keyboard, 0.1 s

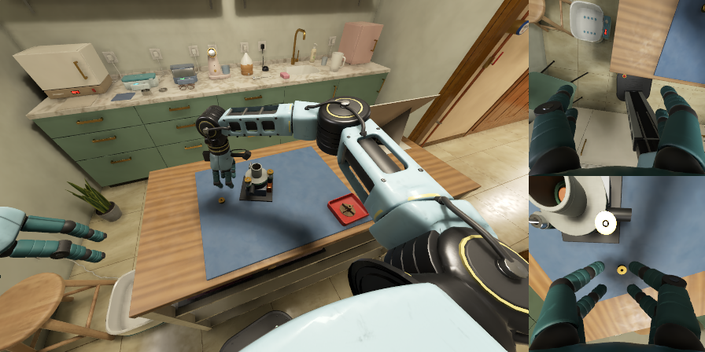R -129 456 412, 1 100 0, -1 0 -100, 31, tips 19 -24 131, 19 23 131, -19 23 131, -19 -23 131. L -329 283 82, 0 100 0, 88 0 47, 112, tips 19 66 131, 19 -66 131, -19 -66 131, -19 66 131. Base. Head -28 47. Camera 579, 0 73 69, 100 0 0

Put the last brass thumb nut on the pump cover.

R> a12 f12 s2 x1
